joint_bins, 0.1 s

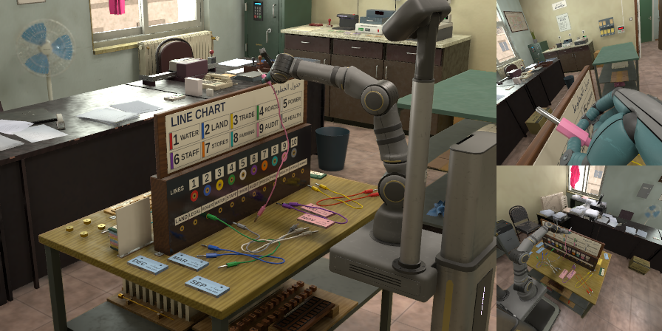R joints -15 8 -8 77 124 -59 -43, 592 -68 480, 85 -6 -53, -7 -100 0, 2, tips 15 28 90, 15 48 91, 5 37 53. Torso joints 553. Base. Camera -736 1706 942, 59 -74 -32, -79 -62 -1

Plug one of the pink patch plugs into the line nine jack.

127 116 129 148 124 130 134 0 128 128 128 128 128 128 128 128 128 128 128 128 128
